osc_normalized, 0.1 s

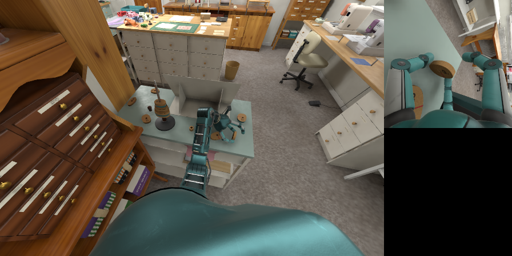R 371 -419 831, -57 -59 -57, -82 40 41, 66, tips 0 -41 152, 36 21 153, -35 20 152. Base. Head -24 52. Camera 99 -30 1413, 56 -25 -79, -41 -91 0

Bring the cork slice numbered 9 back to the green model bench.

[0.000, 0.000, 0.000, -0.023, 0.019, -0.003, 0.10, 0.000, 0.000, 0.000, 0.000, 0.000, 0.000, 0.000, 0.000, 0.000, 0.000, 0.000, 0.000, 0.000, 0.000]
